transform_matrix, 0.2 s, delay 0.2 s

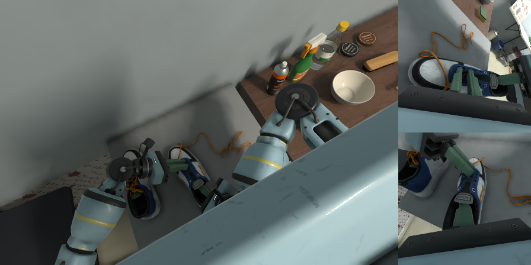R 374 -7 93, 65 23 -72, 34 -94 0, 0. L 478 0 90, -33 -72 -61, -89 3 45, 13. Base. Camera 307 -37 744, 33 -11 -94, -59 -80 -11
right matrix: 0.677 0.337 0.654 0.374 0.243 -0.941 0.234 -0.007 0.695 0.000 -0.719 0.093; gripper: 0.000
left matrix: 0.304 -0.892 -0.334 0.478 -0.693 0.034 -0.720 0.000 0.654 0.450 -0.608 0.090; gripper: 0.013
base: 0.000 0.000 0.000

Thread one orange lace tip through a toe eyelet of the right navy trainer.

right matrix: 0.677 0.338 0.654 0.374 0.243 -0.941 0.235 -0.007 0.695 0.000 -0.719 0.093
left matrix: 0.304 -0.892 -0.334 0.476 -0.693 0.033 -0.720 -0.001 0.654 0.450 -0.608 0.088; gripper: 0.009
